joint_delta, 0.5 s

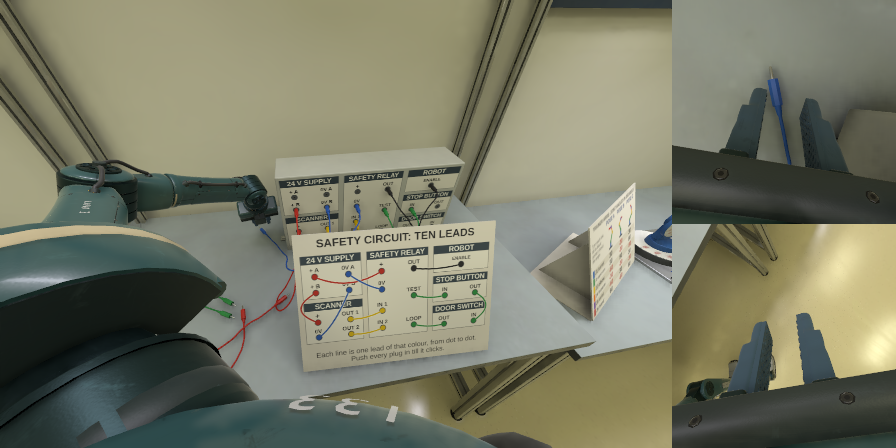R joints 96 102 -67 128 96 -91 27, 337 -417 361, 42 0 -91, 1 -100 1, 22. L joints 64 75 -91 75 60 -50 71, 468 625 63, 28 39 -88, 81 -58 0, 30. Torso joints 498. Base. Head 36 40. Camera 98 50 585, 62 45 -64, 59 -81 0

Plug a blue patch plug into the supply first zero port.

L448447493405507576494500 B500500500
